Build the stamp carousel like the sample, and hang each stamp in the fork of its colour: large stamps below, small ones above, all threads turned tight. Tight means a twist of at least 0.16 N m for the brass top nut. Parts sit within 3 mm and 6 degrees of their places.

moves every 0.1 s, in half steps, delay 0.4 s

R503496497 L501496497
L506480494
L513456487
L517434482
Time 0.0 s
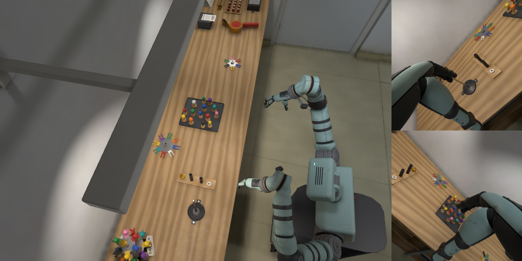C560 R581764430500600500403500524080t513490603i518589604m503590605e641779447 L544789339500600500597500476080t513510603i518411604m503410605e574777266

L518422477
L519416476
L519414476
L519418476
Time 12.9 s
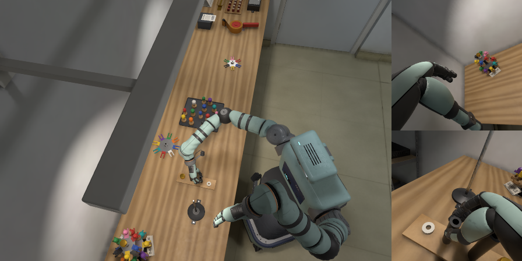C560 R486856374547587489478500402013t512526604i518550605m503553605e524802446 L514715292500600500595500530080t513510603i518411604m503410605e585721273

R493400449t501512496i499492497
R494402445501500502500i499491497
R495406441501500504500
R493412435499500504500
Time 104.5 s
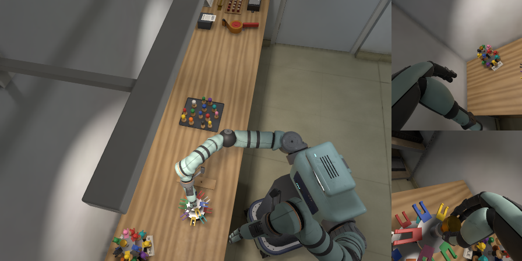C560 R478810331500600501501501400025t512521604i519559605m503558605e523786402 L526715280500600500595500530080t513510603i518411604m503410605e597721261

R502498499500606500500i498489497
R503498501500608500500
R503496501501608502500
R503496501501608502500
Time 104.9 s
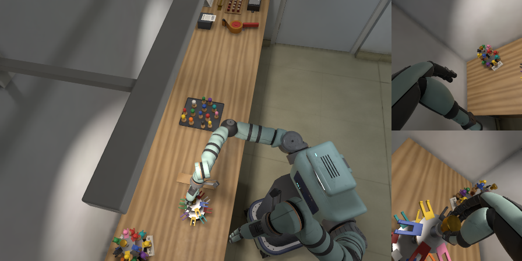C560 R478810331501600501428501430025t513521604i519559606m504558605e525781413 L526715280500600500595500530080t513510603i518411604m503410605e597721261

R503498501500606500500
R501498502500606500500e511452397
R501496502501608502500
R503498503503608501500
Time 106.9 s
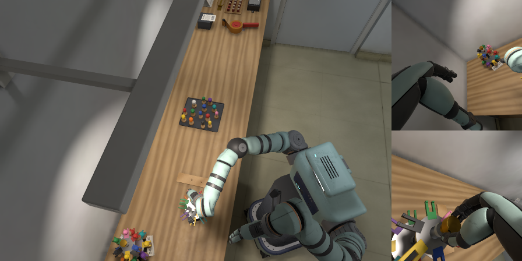C560 R478810331500600501442500581030t513518605i518561605m504560605e531757374 L526715280500600500595500530080t513510603i518411604m503410605e597721261

R503498501498396501500m500501500
R503498501497396499500
R501498502499398498500
R501498502499398498500
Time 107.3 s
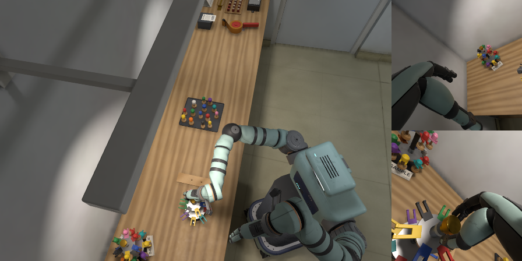C560 R478810331501600501402500518038t513513605i518564605m504564605e526762396 L526715280500600500595500530080t513510603i518411604m503410605e597721261

R502498499497396499500
R502498499497396499500
R502498499499398498500
R501498497499398498500
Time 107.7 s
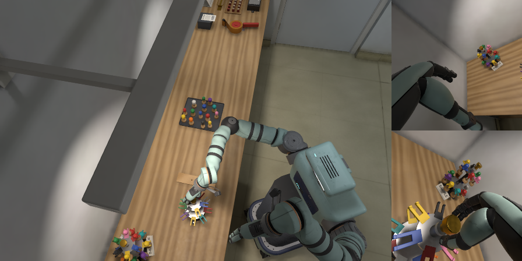C560 R478810332500600501418501443039t513513605i518565605m504565605e526773412 L526715280500600500595500530080t513510603i518411604m503410605e597721261

R501498497498396501500
R504498499498396501500
R506498498500420500500
R506498498501462502500
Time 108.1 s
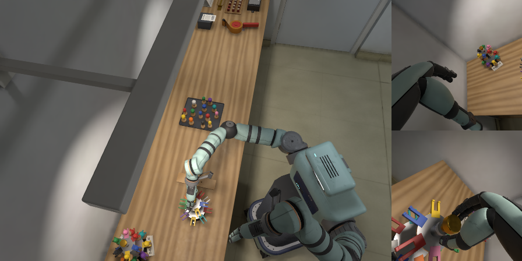C560 R478810332501600501482501402039t513513605i518565605m504565605e525782411 L526715280500600500595500530080t513510603i518411604m503410605e597721261

hold
hold
hold
hold
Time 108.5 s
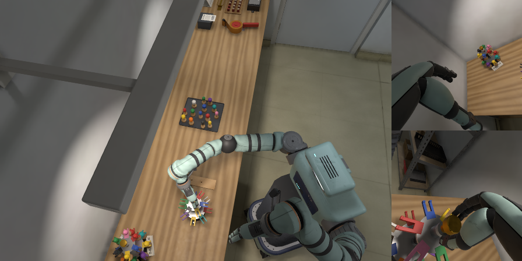C560 R478810331501600499547499412039t513513605i518565605m504565605e523783391 L526715280500600500595500530080t513510603i518411604m503410605e597721261

Rt500503500i500497500m500498500
R504496499t500506500i500495500m500496500
Ri500495500m500496500
Rt500505500i500495500m500496500
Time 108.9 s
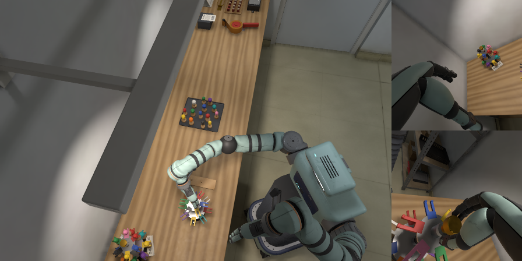C560 R478810332500600500547500412039t513513605i518565605m504565605e523783391 L526715280500600500595500530080t513510603i518411604m503410605e597721261

Rt500505500i500495500m500496500
Rt500505500i500500499m500496501
Rt500499500m500496501
Rt500504499i500495499m500500499
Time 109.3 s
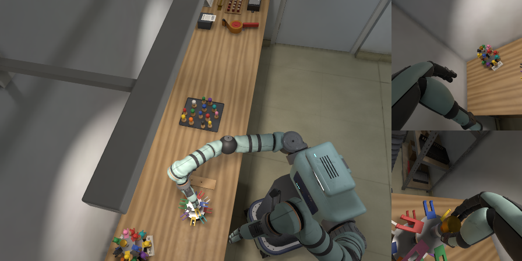C560 R478810331500600500547500412030t513518605i518560605m504561605e523783391 L526715280500600500595500530080t513510603i518411604m503410605e597721261

Rt500509497i500491499m500498498
Rt501511497
R503498501500506500500
R503498501502544499500
R503496501502586499500t501510498i499492498m500497499
R503498503501604502500t501511497
R503498503499608503500t501513497i499491498
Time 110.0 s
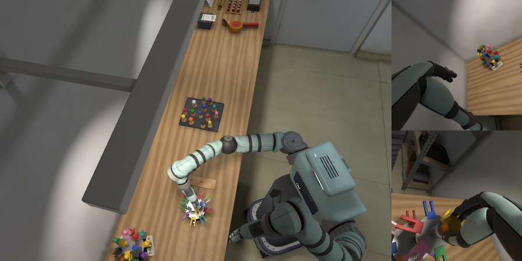C560 R478810331500600500547500412026t513520604i518559605m504559605e523783391 L526715280500600500595500530080t513510603i518411604m503410605e597721261

R503498501498606501500t502514497i499490498m500496499
R503496501498606501500
R503496501500606500500i499489497
R502498499500608500500
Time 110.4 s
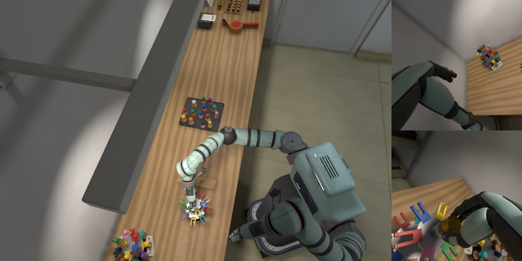C560 R478810331500600501485501401025t512521604i518559605m503558605e525783410 L526715280500600500595500530080t513510603i518411604m503410605e597721261

R500498500501608502500
R501496502501606502500
R503496501500606500500
R503498501500608500500
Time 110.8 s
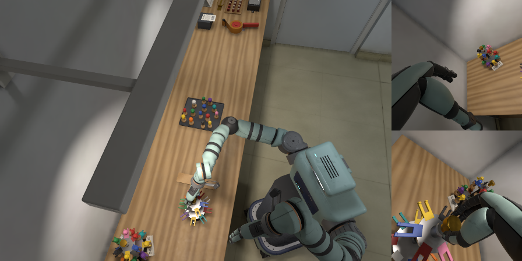C560 R478810331501600500418501443025t513521604i518559605m503558605e526773412 L526715280500600500595500530080t513510603i518411604m503410605e597721261

R501498502503608501500
R501496502503608501500
R503496503501606502500
R503498503501598502500
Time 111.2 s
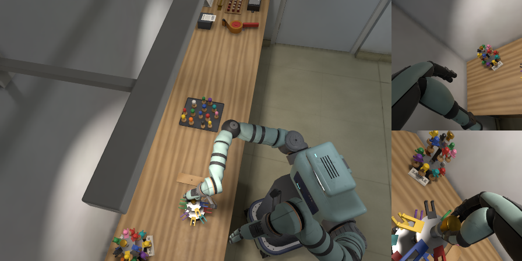C560 R478810331501600500401501510025t513521605i518559605m503558605e526765401 L526715280500600500595500530080t513510603i518411604m503410605e597721261

R503496503501560502500
R503496503499522503500
hold
R503496503500500500500
